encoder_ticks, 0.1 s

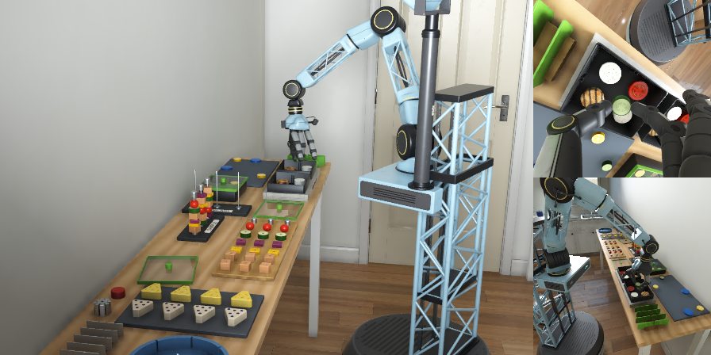R joints 39 31 50 114 -21 55 -127, 597 30 983, -15 9 -98, -85 50 18, 30, tips 0 -29 175, 30 105 171, 0 25 178, -30 105 171. Torso joints 477. Base. Camera -1099 2315 1688, 61 -75 -27, -77 -63 0
2496,2406,2621,3345,1807,2674,599,30,0,-29,175,30,105,171,0,25,178,-30,105,171,477,0,0,2048

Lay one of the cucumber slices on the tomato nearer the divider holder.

2505,2398,2647,3388,1813,2676,562,15,0,-25,175,30,105,171,0,19,177,-30,106,170,476,0,0,2048
